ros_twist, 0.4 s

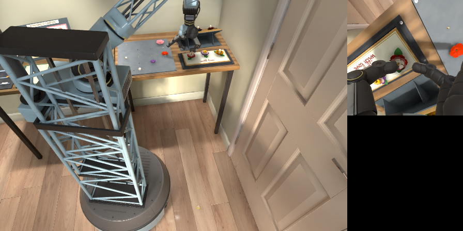R 653 -352 882, 2 1 -100, 36 93 2, 29, tips 0 -27 158, 30 124 157, 0 25 160, -30 124 157. Camera -615 -398 1691, 65 7 -75, 11 -99 0

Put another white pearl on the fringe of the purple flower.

twist: {linear: {x: -0.126, y: 0.250, z: -0.001}, angular: {x: -0.02, y: -0.01, z: -0.14}}
gripper: {position: 0.029}
thumb: {thumb_x: 0.000, thumb_y: 0.000, thumb_z: 0.000}
index: {index_x: 0.000, index_y: 0.000, index_z: 0.000}
middle: {middle_x: 0.000, middle_y: 0.000, middle_z: 0.000}
ring: {ring_x: 0.000, ring_y: 0.000, ring_z: 0.000}
